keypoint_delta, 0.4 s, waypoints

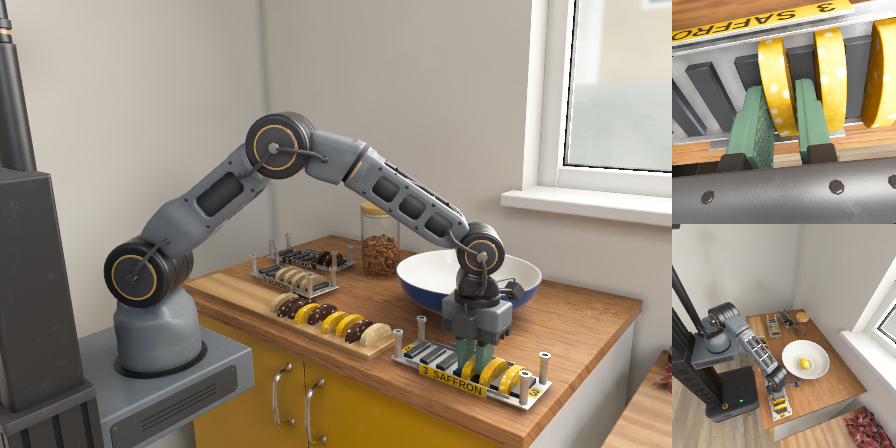R 209 429 779, 0 100 0, 75 0 -67, 19. Base. Camera 1362, -1 24 97, 100 3 0

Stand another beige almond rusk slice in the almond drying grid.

R486465511 B500500500
